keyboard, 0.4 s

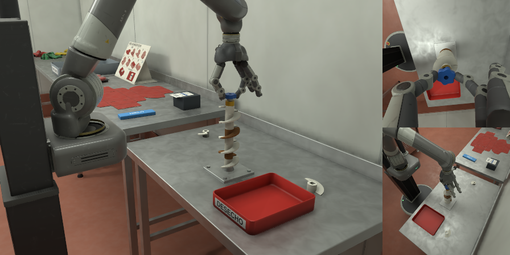R 133 300 1220, 0 100 0, 94 -1 35, 35, tips 0 -30 176, 30 106 171, 0 28 178, -30 98 175. Camera 610, 0 33 94, 100 1 0

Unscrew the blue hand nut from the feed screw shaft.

> q45 x15 ring 0 -4 2
